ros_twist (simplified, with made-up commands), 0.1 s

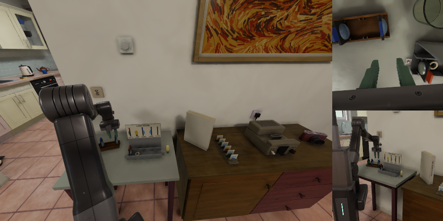R 594 -201 149, 0 0 -100, -48 -88 0, 32. Base. Camera -101 -63 679, 64 -60 -47, -68 -73 0

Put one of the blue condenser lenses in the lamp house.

twist: {linear: {x: 0.162, y: -0.048, z: -0.028}, angular: {x: -0.03, y: -0.01, z: 0.10}}
gripper: {position: 0.032}
cmd_vel: {linear: {x: 0.000, y: 0.000}, angular: {z: 0.00}}
